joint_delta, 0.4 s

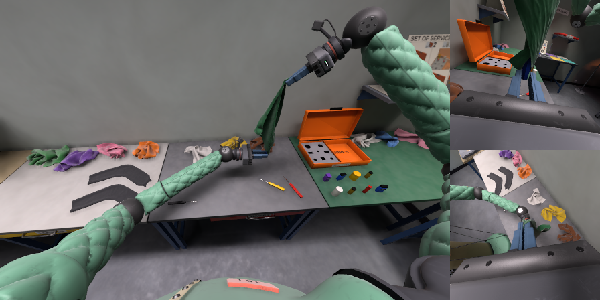R joints 59 62 -30 119 107 -82 -18, 673 -289 1382, 22 67 -71, 95 -32 0, 2. L joints 40 16 -63 92 123 -35 -79, 680 -271 1006, -9 -100 1, -100 9 0, 16. Torso joints 819. Base. Head -5 44. Camera 146 -13 1581, 71 -6 -70, -9 -100 0

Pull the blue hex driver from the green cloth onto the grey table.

R503500502498503499500502 L501501497500498501502498 B500500500
